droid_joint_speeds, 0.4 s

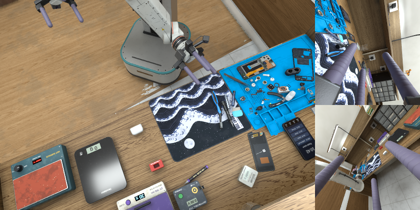R joints 114 74 59 144 -26 20 113, 518 -54 295, 61 79 -7, 78 -61 -12, 116. L joints 120 -18 -16 134 30 92 -96, 496 489 136, 57 82 0, 3 -2 100, 75. Torso joints 637. Camera 893 522 838, -29 -22 -93, -37 92 -10

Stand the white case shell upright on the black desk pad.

[-0.02, 0.00, 0.01, 0.00, -0.02, 0.00, 0.01, 0.00, 0.22, 0.28, 0.60, -0.49, 0.50, -0.06, -0.82, 0.35, 0.004]
